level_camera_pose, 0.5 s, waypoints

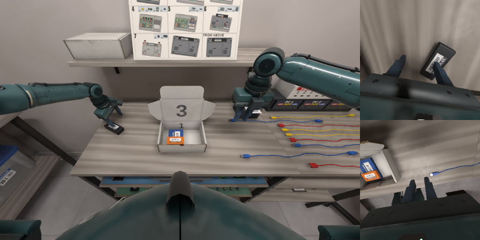R 237 326 338, 0 100 1, 100 0 0, 23. L -358 472 482, 6 98 18, -25 19 -95, 70. Base. Head 0 45. Camera 1318, 0 71 71, 100 0 0
R559581334500600501600500500023 L411618370506598518475519405070 B500500500 E500500

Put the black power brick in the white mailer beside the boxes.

R559581335500600501600500500023 L410617366502600502475503403071
